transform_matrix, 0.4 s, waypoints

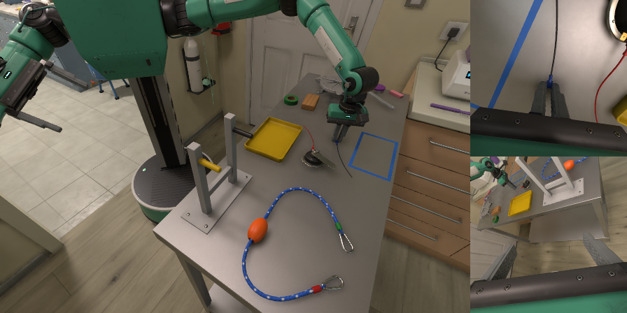R 560 -52 248, 14 79 -60, 77 -46 -43, 110. L 561 702 13, 0 -1 -100, -42 -91 1, 9. Camera 1074 245 505, -71 13 -70, 20 98 -2
right matrix: 0.617 0.774 0.139 0.560 0.403 -0.463 0.789 -0.052 0.676 -0.431 -0.598 0.248; gripper: 0.110
left matrix: 0.909 -0.417 -0.003 0.561 -0.417 -0.909 -0.007 0.702 0.000 0.008 -1.000 0.013; gripper: 0.009

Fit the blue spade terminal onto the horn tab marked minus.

right matrix: 0.738 0.667 0.101 0.534 0.331 -0.488 0.807 -0.004 0.588 -0.562 -0.581 0.236; gripper: 0.059
left matrix: 0.901 -0.433 0.006 0.560 -0.433 -0.901 -0.010 0.695 0.010 0.007 -1.000 0.083; gripper: 0.000
